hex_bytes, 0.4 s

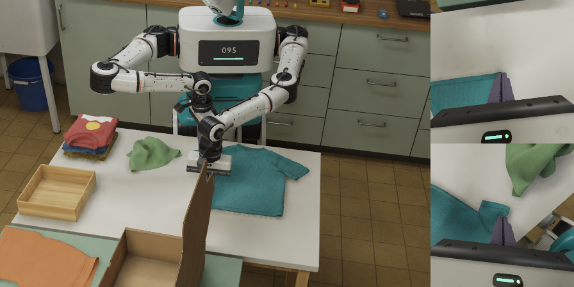R -2 1159 1548, 4 100 0, -39 2 92, 3. L 16 1169 1287, -2 99 -10, -99 -1 13, 3. Base. Camera 1184, 2 59 81, 100 -3 0

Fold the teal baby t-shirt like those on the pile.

800800800800800800F707FC7C77FF800800800F60800800800
